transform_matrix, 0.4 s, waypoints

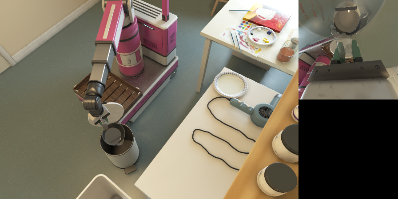R 569 422 728, 1 7 -100, 98 -19 0, 22. Camera 775 1019 1792, -37 -38 -85, -62 78 -8
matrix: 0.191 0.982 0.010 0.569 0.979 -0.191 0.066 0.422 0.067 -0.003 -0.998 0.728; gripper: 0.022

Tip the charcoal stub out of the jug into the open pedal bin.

matrix: -0.047 0.999 0.004 0.593 0.989 0.048 -0.138 0.381 -0.138 -0.002 -0.990 0.674; gripper: 0.000
